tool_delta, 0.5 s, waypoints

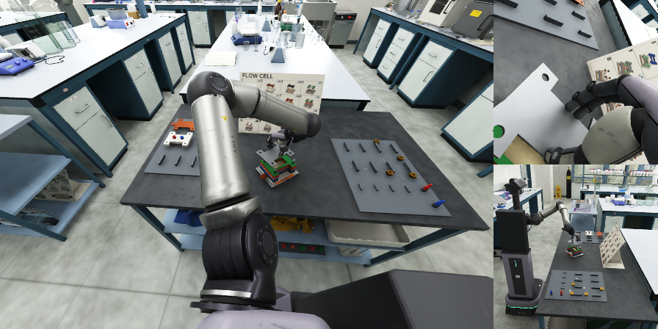R 112 469 481, -1 100 1, -56 -1 83, 41, tips 12 12 104, 20 65 105, 6 67 105, -8 36 47. Base. Head -86 49. Camera 602, 0 75 66, 100 0 0

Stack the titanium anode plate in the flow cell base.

R484484510501499503486t502516497i499494499m499491498r500500500 B500501500 E500500
